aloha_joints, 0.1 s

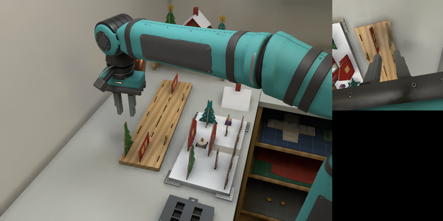R joints -11 -8 105 0 83 66, 570 98 987, 0 -1 -100, 82 58 0, 26. Camera -29 444 1497, 62 -51 -60, -64 -77 -1
[-0.192, -0.133, 1.827, -0.007, 1.442, 1.146, 0.24]

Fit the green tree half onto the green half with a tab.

[-0.205, -0.127, 1.852, -0.003, 1.409, 1.168, 0.24]
